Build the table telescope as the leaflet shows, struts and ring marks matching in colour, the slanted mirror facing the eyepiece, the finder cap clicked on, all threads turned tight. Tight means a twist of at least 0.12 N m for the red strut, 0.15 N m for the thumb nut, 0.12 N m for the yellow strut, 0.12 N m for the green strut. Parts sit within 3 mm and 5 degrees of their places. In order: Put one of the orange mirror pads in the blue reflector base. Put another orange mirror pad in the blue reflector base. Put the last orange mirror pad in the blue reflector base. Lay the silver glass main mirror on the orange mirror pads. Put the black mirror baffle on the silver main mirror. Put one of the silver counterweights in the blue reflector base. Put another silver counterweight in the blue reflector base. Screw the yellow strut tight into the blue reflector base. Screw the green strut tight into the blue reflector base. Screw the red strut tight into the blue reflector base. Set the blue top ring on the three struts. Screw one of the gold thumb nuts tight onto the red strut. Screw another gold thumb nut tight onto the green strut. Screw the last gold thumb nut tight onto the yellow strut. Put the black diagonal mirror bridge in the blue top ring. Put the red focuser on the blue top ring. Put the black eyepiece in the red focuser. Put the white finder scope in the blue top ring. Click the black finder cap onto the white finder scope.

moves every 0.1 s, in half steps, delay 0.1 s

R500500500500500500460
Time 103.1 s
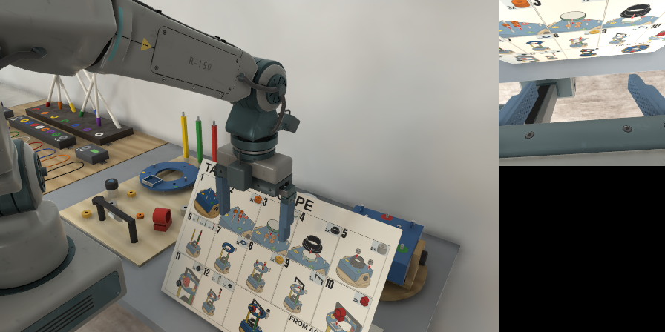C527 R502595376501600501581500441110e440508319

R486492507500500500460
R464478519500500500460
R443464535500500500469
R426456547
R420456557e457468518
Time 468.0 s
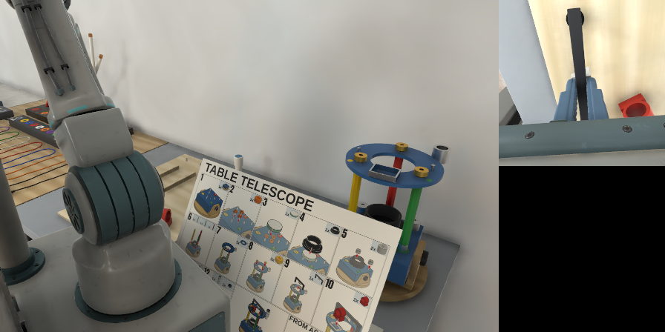C527 R413640453500600501563500577011e413503414

R506446510e508472463
R514422521e517464455
R526410529500498500500e526462455
R542408533e536462460
R553410532500498500500e543466468
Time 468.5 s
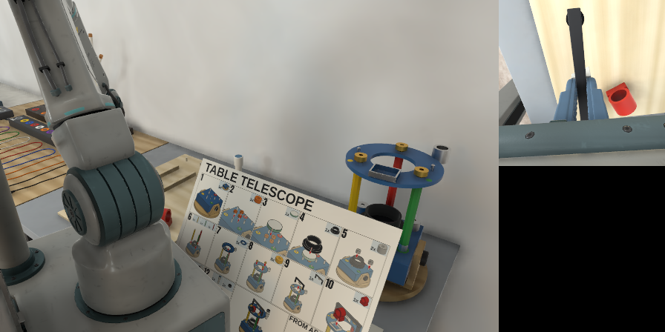C527 R416625457500600501563500578011e416496405

R565416531500498500500e547470475
R573422529500498500500e547474479
R579430525500498500500e545480483
R585434523500498500500
R591440520500498500500
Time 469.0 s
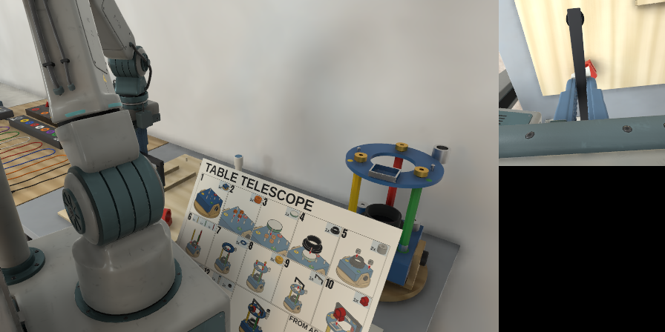C527 R433604465499600501561500579011e429488398

R594444519500498500500
R596448515500498500500
R598452515500498500500
R602456512500498500500e526498507
R603458510500498500500e521500511
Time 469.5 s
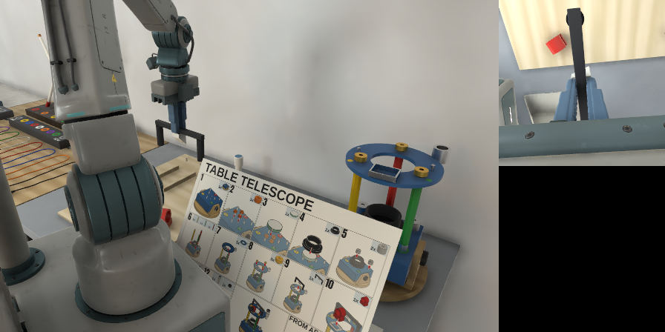C527 R458589470499600501560500580011e440485396

R602462507501498498500
R604464504501498498500
R607466501500498500500
R607468501500498500500
R606472499500496500500
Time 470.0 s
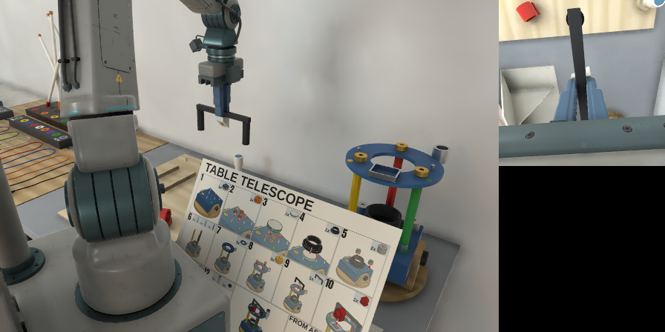C527 R486579471499600501558500581011e447486400

R606474496e529514531
R607474492501498498500
R608476491
R608478486500498500500
R608480483500498500500
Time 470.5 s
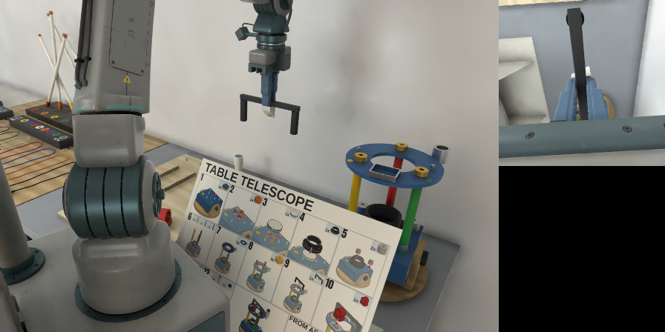C527 R514572470500600501556499583011e456490408

R607482481
R605482475501498498500e553526527
R606484469
R603486465500498500500
R602488456500498500500
